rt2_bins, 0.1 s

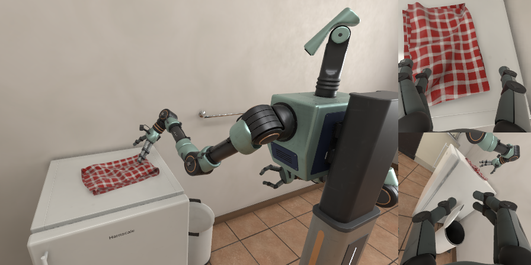R 278 -33 844, 32 94 -12, 70 -15 70, 30, tips 0 -24 145, 12 23 147, -12 23 146. L 618 516 935, 16 66 -74, 99 -7 15, 126, tips 0 75 145, 12 -94 135, -12 -73 147. Camera -395 687 1419, 83 -43 -35, -44 -90 4

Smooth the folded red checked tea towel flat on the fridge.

0 128 128 128 128 128 128 193 128 128 128 128 128 128 128 128 128 128 127 127 128 128 128 0 128 128 128 128 128 128 128 128 128
